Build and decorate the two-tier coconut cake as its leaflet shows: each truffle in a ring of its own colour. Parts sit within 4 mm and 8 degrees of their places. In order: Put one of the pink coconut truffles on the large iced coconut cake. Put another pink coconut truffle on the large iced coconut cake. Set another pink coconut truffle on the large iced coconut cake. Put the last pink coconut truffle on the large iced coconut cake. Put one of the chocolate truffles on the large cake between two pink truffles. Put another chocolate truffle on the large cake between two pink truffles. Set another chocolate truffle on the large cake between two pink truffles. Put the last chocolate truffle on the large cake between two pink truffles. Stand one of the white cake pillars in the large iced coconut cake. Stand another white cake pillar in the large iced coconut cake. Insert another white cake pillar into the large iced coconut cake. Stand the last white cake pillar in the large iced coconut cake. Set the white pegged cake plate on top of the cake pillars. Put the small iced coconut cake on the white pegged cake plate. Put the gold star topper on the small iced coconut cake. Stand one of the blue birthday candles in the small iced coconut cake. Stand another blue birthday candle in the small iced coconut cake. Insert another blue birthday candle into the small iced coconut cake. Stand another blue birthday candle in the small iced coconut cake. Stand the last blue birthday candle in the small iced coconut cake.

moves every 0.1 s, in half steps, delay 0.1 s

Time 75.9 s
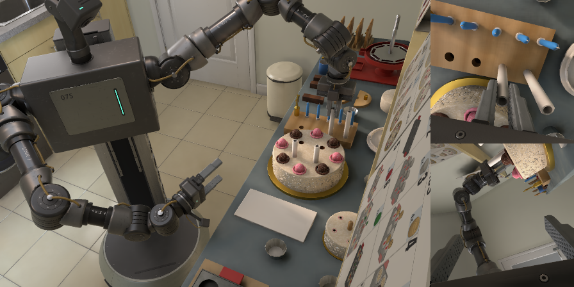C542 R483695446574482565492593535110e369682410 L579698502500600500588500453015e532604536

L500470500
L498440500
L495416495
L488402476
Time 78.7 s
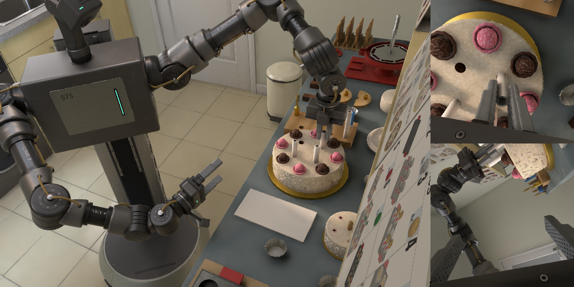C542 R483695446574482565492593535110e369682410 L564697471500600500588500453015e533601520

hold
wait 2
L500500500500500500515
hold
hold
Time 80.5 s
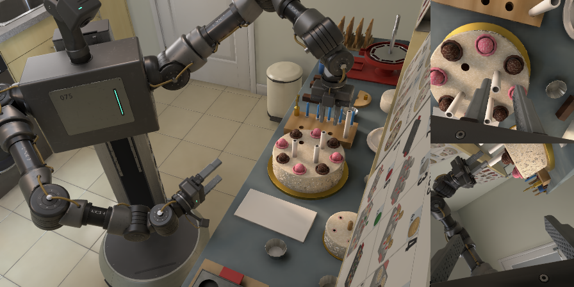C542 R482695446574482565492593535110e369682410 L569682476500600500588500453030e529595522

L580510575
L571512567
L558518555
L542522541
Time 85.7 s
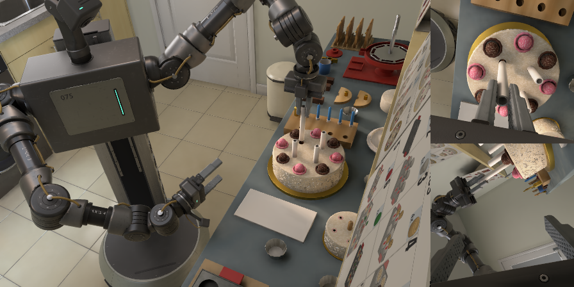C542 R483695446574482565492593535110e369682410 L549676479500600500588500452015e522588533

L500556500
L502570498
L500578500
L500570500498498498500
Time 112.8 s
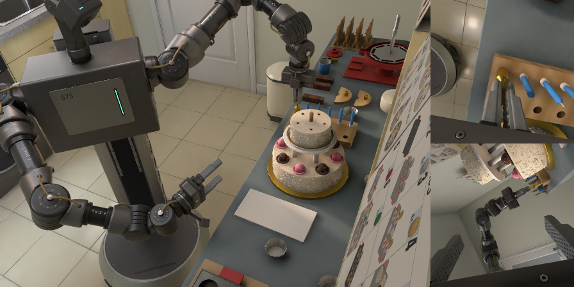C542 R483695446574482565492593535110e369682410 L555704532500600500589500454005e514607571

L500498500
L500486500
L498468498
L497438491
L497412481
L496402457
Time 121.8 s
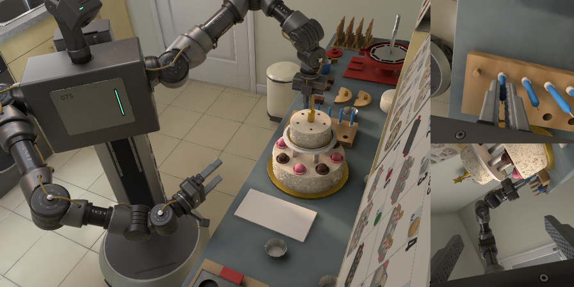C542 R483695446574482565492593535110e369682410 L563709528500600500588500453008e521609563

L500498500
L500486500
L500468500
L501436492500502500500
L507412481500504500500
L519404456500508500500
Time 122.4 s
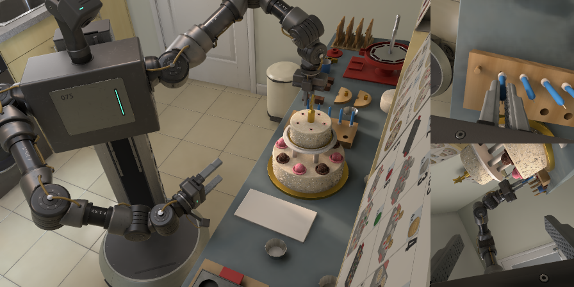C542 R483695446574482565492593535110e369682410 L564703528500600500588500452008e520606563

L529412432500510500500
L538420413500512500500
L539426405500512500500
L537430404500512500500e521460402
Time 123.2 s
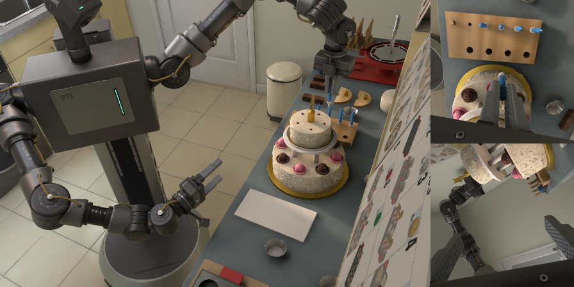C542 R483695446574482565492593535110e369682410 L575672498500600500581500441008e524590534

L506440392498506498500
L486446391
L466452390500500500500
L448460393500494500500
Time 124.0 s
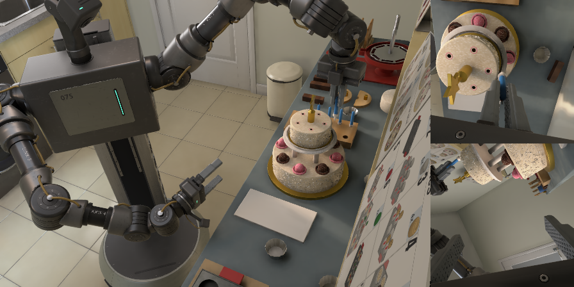C542 R483695445574482565492593535110e369682410 L565655459501600500581499442008e518581505

L422500506500480502500
L452514513500486502500
L480522509
L498520502
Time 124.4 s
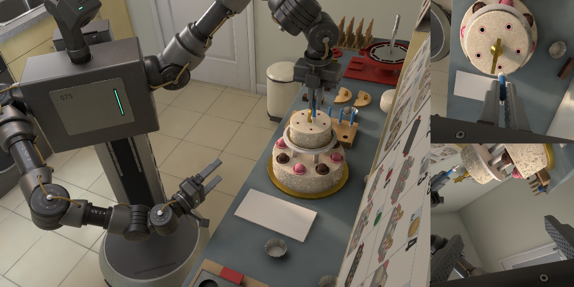C542 R483695446574482565492593535110e369682410 L551654457501600500588499452008e517579512

hold
L498500500
hold
hold
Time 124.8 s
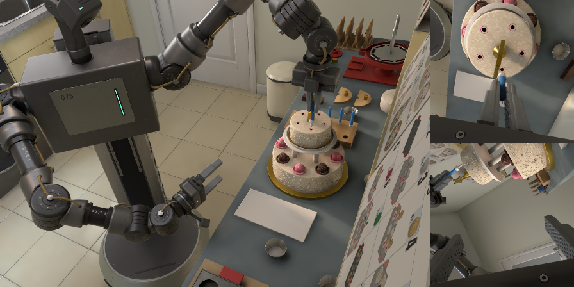C542 R483695446574482565492593535110e369682410 L550657457500600500588500452008e519581513

hold
hold
L502502500
hold
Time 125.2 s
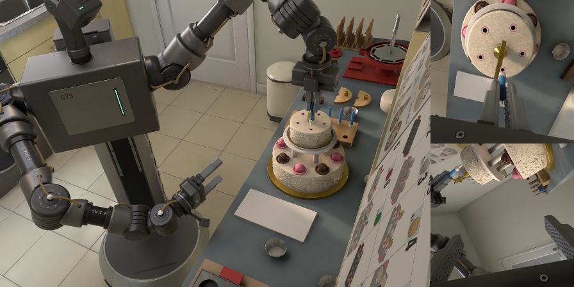C542 R483695446574482565492593535110e369682410 L550656457500600500588500452008e518581513

hold
hold
L498508498
L498518498
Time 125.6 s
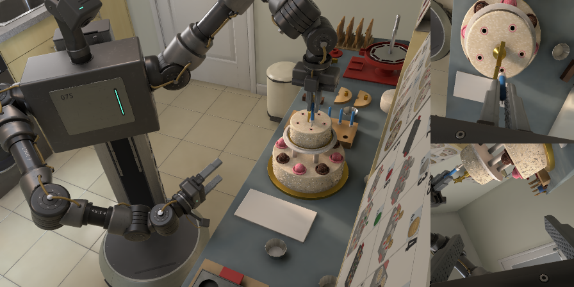C542 R483695446574482565492593535110e369682410 L551657457500600500588500452008e519581513

L498530498
L500534500
L500528500
L500520500
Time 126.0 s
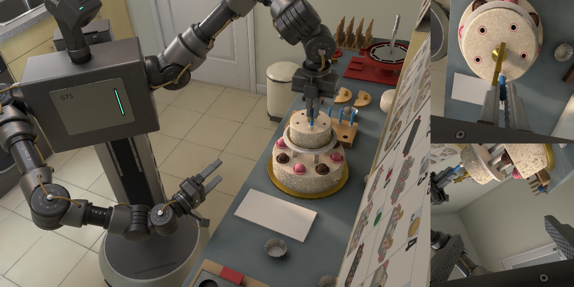C542 R483695446574482565492593535110e369682410 L551662457500600500588500452008e521583513

L498510500
hold
hold
L500500500
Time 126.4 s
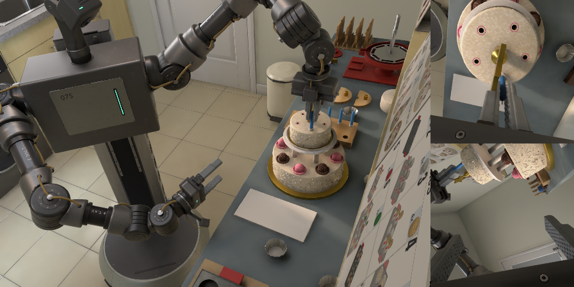C542 R483695446574482565492593535110e369682410 L550664457500600500588500452008e522585513

hold
L500500500500500500515
hold
hold
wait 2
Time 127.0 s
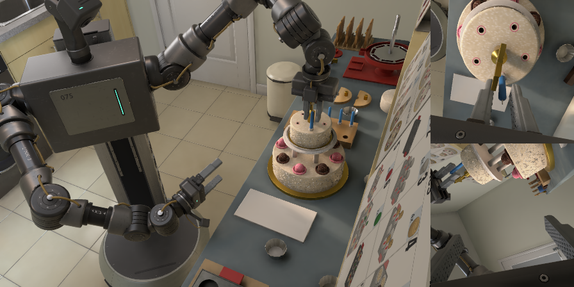C542 R483695446574482565492593535110e369682410 L551664457500600500588500452023e522585513

hold
L498492500
L500478500
L500454500
L500424500
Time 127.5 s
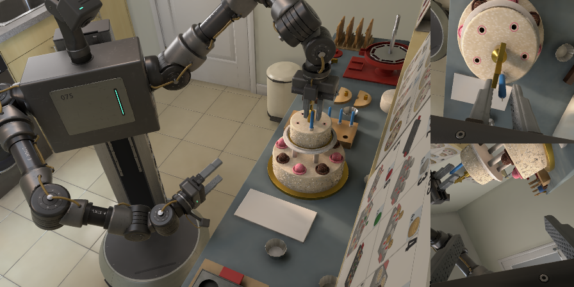C542 R483695446574482565492593535110e369682410 L551662457500600500588500452023e522584513

L499402508
L503392521
L513420545e445452500
L525466577e465470531
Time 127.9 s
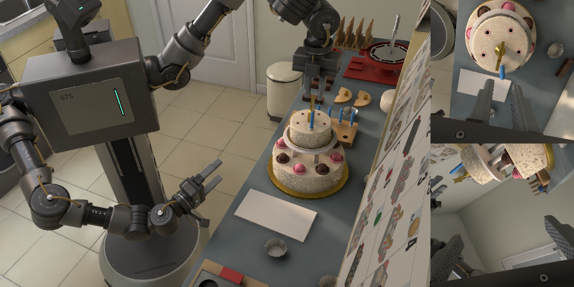C542 R483695446574482565492593535110e369682410 L551644459500600500588500452023e513576511

L532516598
L533550602
L534570596
L529578587
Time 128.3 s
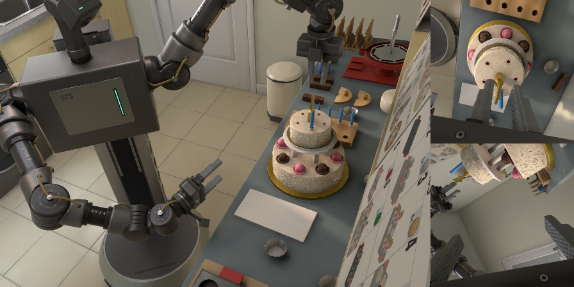C542 R483695446574482565492593535110e369682410 L557647477500600499588500452023e511574521

L526582583
L526582583
L528582583
L528580583
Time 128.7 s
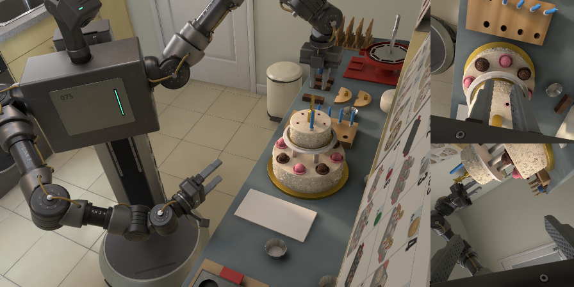C542 R483695446574482565492593535110e369682410 L562663493500600499588500452023e517583536

L528582583
L525582585
L526582583
L526580581
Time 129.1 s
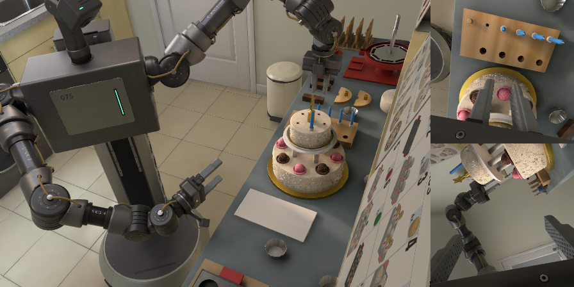C542 R483695446574482565492593535110e369682410 L567678508500600499588500452023e520593547

L523578572
L519568560
L512554540
L507538523
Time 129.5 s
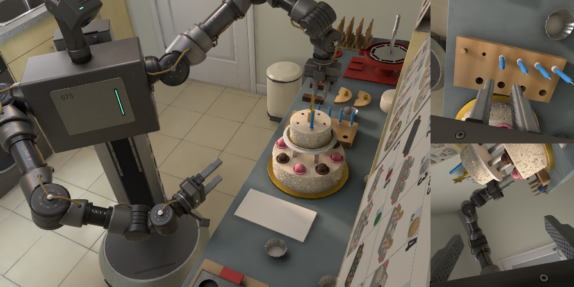C542 R483695446574482565492593535110e369682410 L572693521500600499588500452023e522601554

L502522510
hold
hold
hold
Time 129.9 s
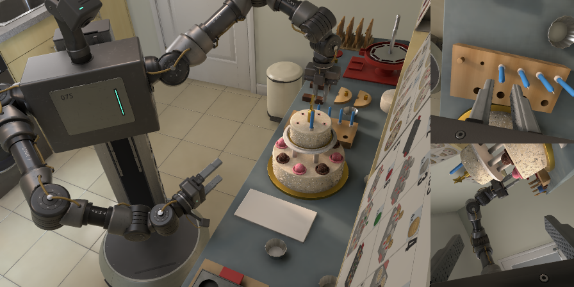C542 R483695446574482565492593535110e369682410 L573697523500600500588500452023e523603555

hold
hold
hold
L498498500
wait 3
L500512500
L500528502
L498548502
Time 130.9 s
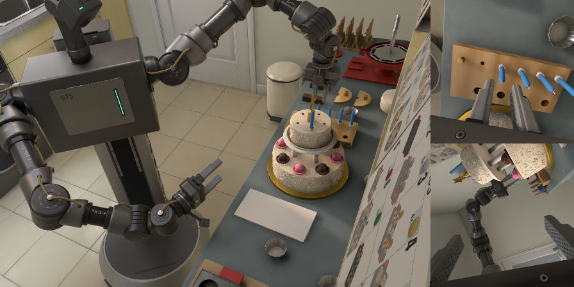C542 R483695446574482565492593535110e369682410 L572698523500600500588500452023e523603555

L500556500
L500548500
L500534500
L498516500
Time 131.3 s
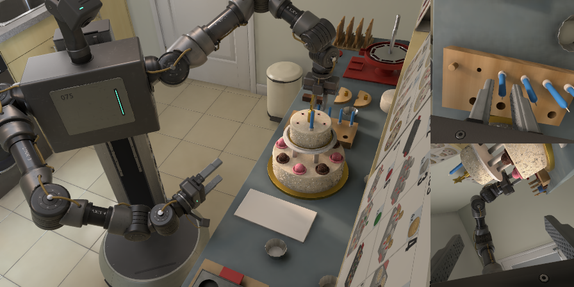C542 R483695446574482565492593535110e369682410 L572707523500600500588500452023e526609555

L498506500
hold
L500500500502500500477
hold
hold
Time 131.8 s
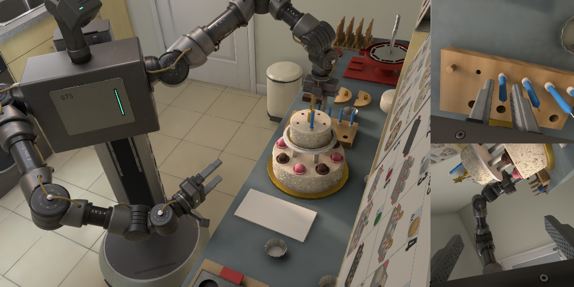C542 R483695446574482565492593535110e369682410 L572709524500600500588500452023e527610555

hold
hold
hold
L500496500
L500484500
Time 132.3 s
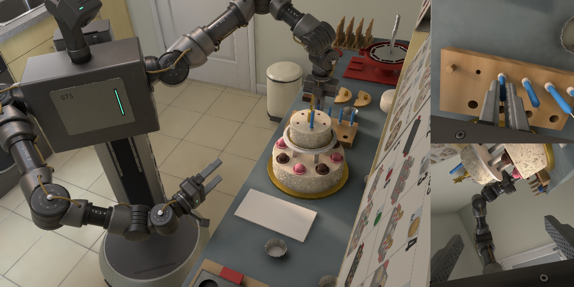C542 R483695446574482565492593535110e369682410 L572709523500600501588500452008e527610555

L498466500
L493436493
L489410482
L478398460
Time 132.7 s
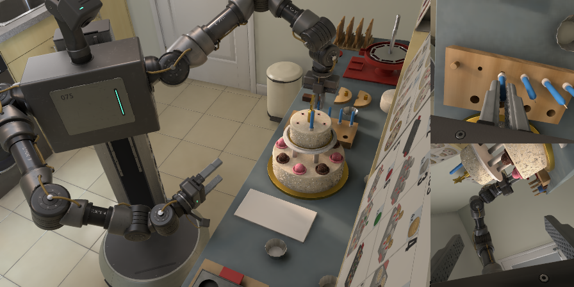C542 R483695446574482565492593535110e369682410 L572703523500600501588500452008e525607555

L469398441
L463404428e478444470
L461406423e479444466
L459408423e479446462
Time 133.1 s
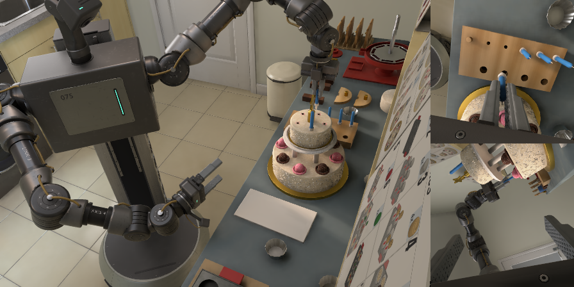C542 R483695446574482565492593535110e369682410 L567684514500600501588500452008e521596552

L459410423e478450460
L457412421
L456414416
L453424410
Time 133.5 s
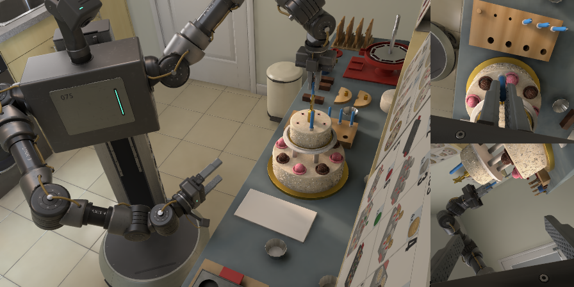C542 R483695446574482565492593535110e369682410 L560667499500600501588500452008e516586544

L450436405
L447456399
L447472397
L452490406
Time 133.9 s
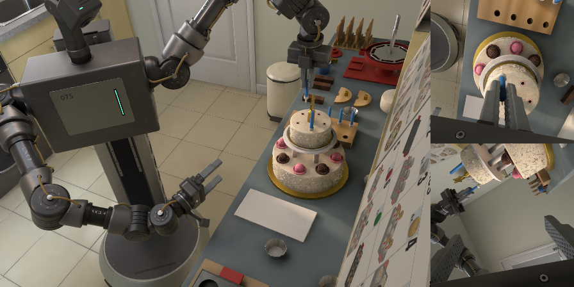C542 R483695446574482565492593535110e369682410 L550654482500600501588500452008e513578532

L459504421
L475518454
L489522480
L498516498
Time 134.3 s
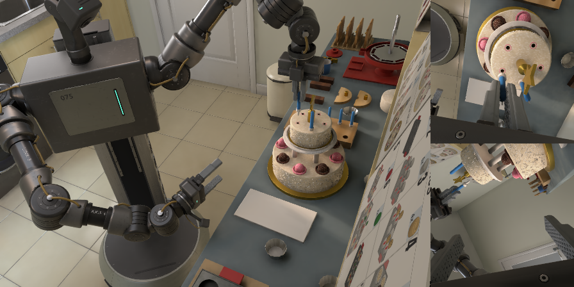C542 R483695445574482565492593535110e369682410 L542654466500600501588500452008e514577523

hold
L500502500
hold
L500500500
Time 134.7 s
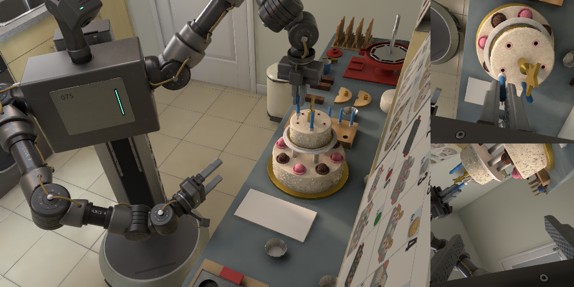C542 R483695446574482565492593535110e369682410 L542656466500600500588500452008e515578523

hold
hold
L502500502
hold
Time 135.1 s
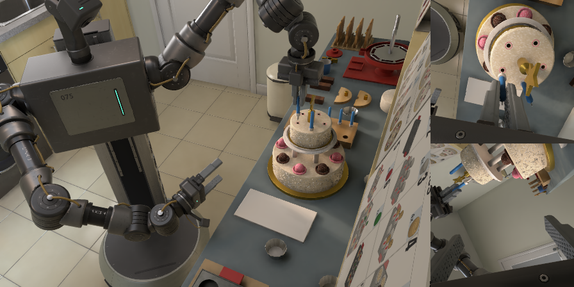C542 R483695446574482565492593535110e369682410 L542657466500600501588500452008e515578523

hold
hold
L498508500
L498518500498500500500
L498530498
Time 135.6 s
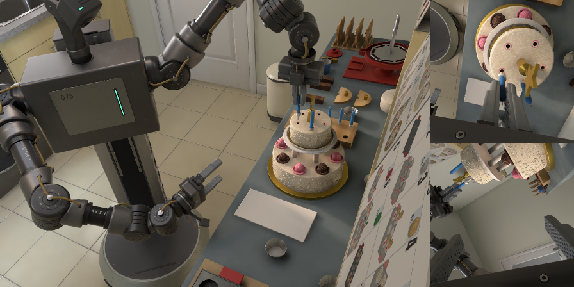C542 R483695446574482565492593535110e369682410 L543657466500600501588500452008e515579523

L500534500
L500530500
L500520500
hold
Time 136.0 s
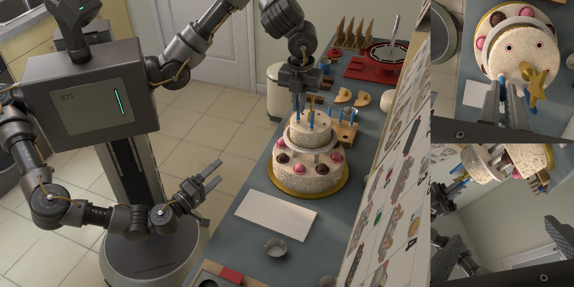C542 R483695446574482565492593535110e369682410 L543663466500600500588500452008e519582524

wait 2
L500500500
hold
L498500498
L498500498
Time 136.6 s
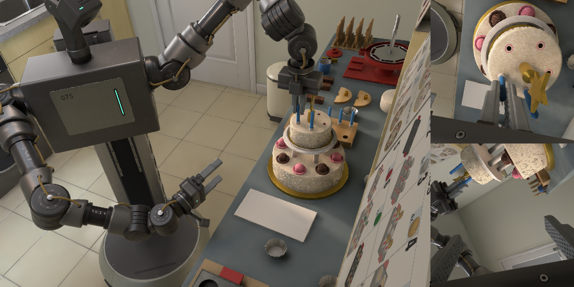C542 R483695446574482565492593535110e369682410 L543664466500600500588500452008e519583524

hold
hold
L498500500500500500515
hold
hold
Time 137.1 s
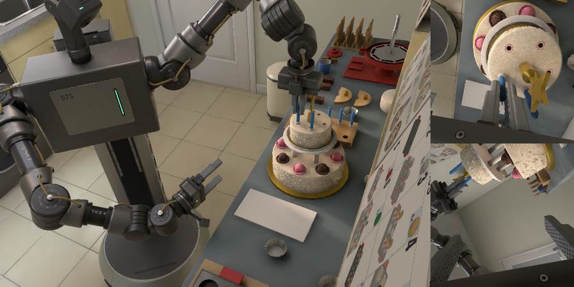C542 R483695446574482565492593535110e369682410 L542664466500600500588500452008e519583524

hold
L500496500
L500484500
L500464500
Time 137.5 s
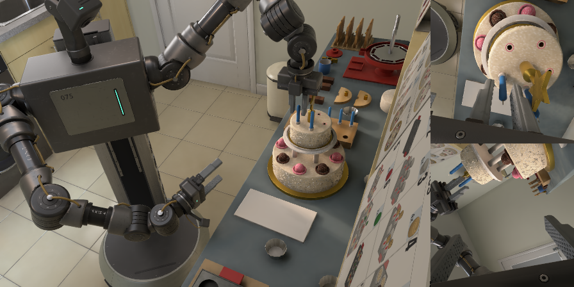C542 R483695446574482565492593535110e369682410 L542664466500600500588500452023e519583524

L500430500
L501410506
L508444540
L518500580e491504559
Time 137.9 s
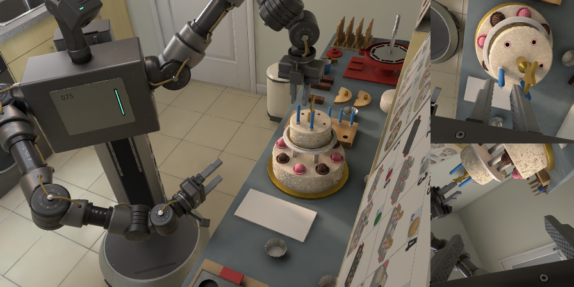C542 R483695446574482565492593535110e369682410 L543653466500600500588500452023e514577523

L530548608e511530585
L540564611
L545570602
L550572595
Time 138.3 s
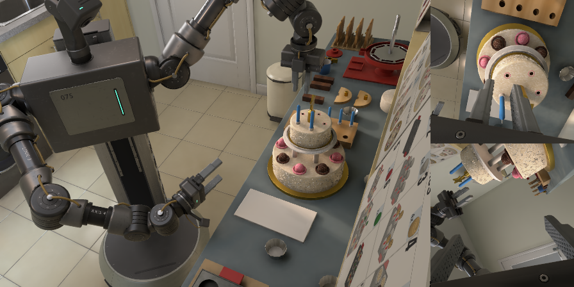C542 R483695446574483565492593535110e369682410 L548657483500600499588500452023e514580536

L558572584
L569574579
L578578575
L582578571
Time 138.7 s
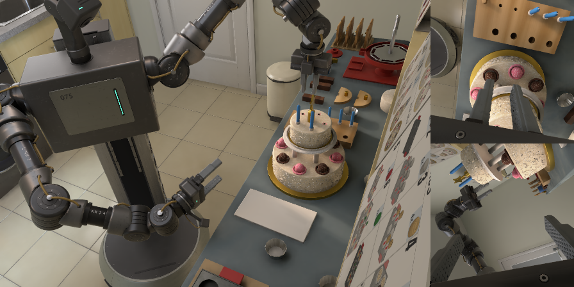C542 R483695446574482565492593535110e369682410 L558671499500600499588500452023e518590546

L581578569
L577576564
L568570555
L556564545
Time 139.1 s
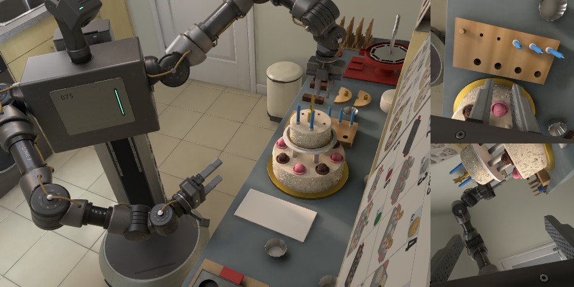C542 R483695446574482565492593535110e369682410 L573686512499600499588500452023e524599548

L536550530
L520534515
L507516505
hold
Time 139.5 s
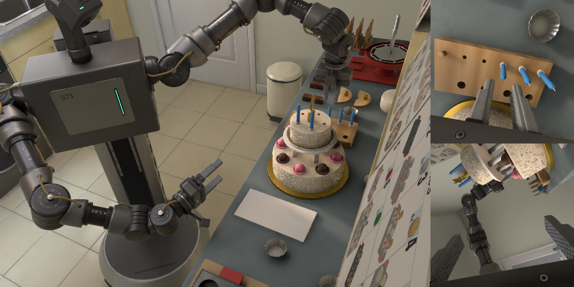C542 R483695446574483565492593535110e369682410 L581696518500600500588500452023e528605547

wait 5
L498498500
hold
hold
L500498500
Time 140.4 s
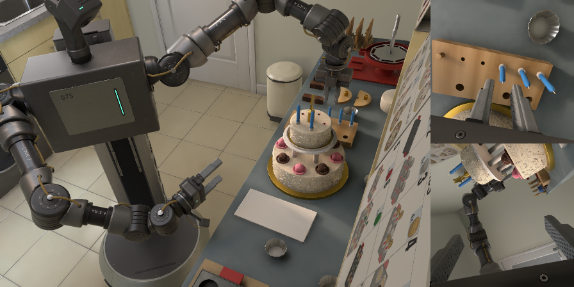C542 R483695446574482565492593535110e369682410 L581697519500600500588500452023e529606547

hold
L500506500
L500520500
L500538500
L500552500
L500554500
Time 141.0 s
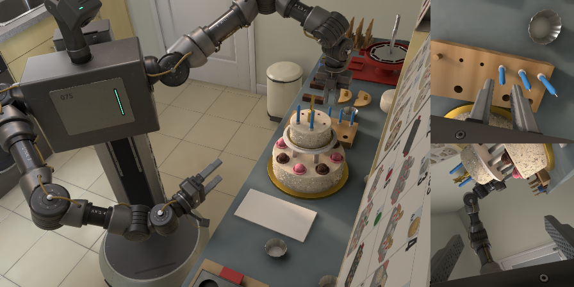C542 R483695446574482565492593535110e369682410 L581700519500600500588500452023e530608547

L500542500
L498524500
hold
hold
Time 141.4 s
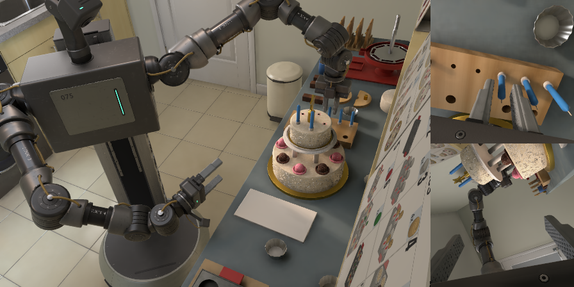C542 R483695446574482565492593535110e369682410 L581708519500600500588500452023e532612547

L500500500
L500500500500500500477
hold
hold
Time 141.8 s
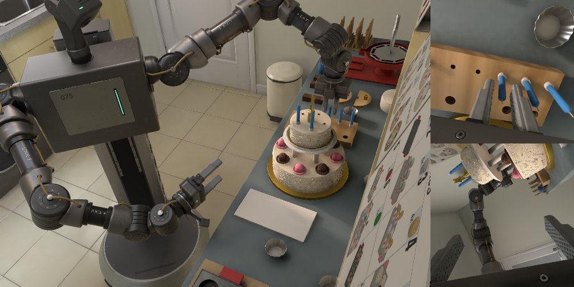C542 R483695446574482565492593535110e369682410 L581709519500600500588500452023e532613548

hold
hold
hold
L500492500
L500478500
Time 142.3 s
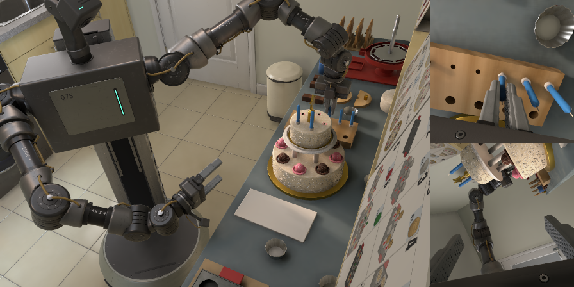C542 R483695446574482565492593535110e369682410 L581709519500600500588500452008e532612548

L498452498
L497424491
L496406471
L495404443
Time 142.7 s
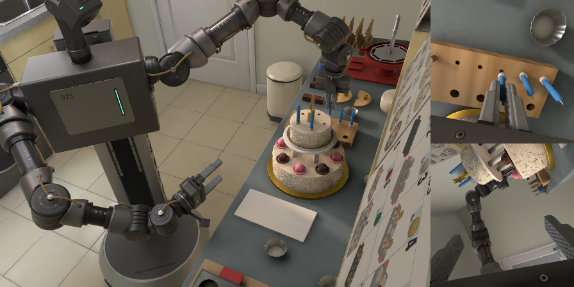C542 R483695446574482565492593535110e369682410 L581701518500600500588500452008e530608547

L494410420
L494416410
L492418408e489446424
L492416408e481436414
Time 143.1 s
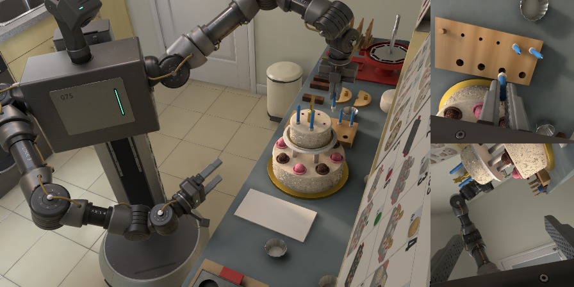C542 R483695446574482565492593535110e369682410 L580684505500600500588500452008e528600539

L488416405
L480420406
L470426406
L459432409
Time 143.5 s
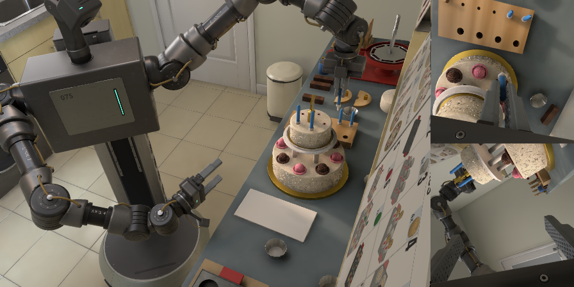C542 R483695446574482565492593535110e369682410 L578668488500600500588500452008e525589523

L445438411
L432444413
L435460425
L446480441
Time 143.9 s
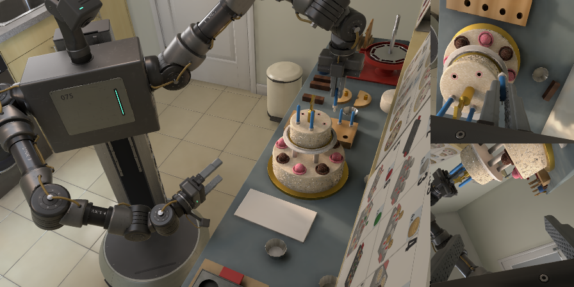C542 R483695446574482565492593535110e369682410 L569656471500600500588500452008e519582513

L465502464
L484516483
L497518495
L500512500
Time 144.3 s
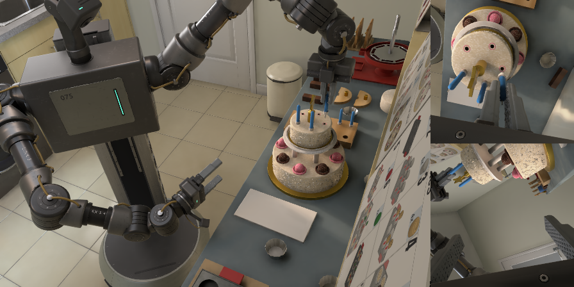C542 R483695446574482565492593535110e369682410 L561655462500600500588500452008e518580510

hold
hold
hold
L500508500
